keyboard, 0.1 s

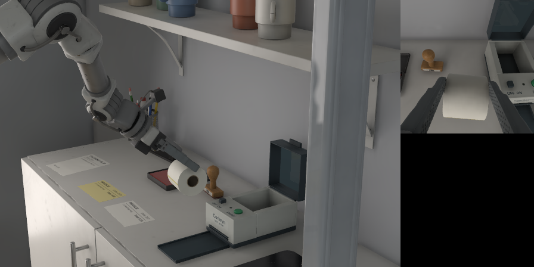R -34 531 1416, 69 66 30, 40 0 -92, 64. Camera 1532, 0 31 95, 100 1 0

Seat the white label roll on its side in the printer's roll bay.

> d16 r10 s6 q1 x8
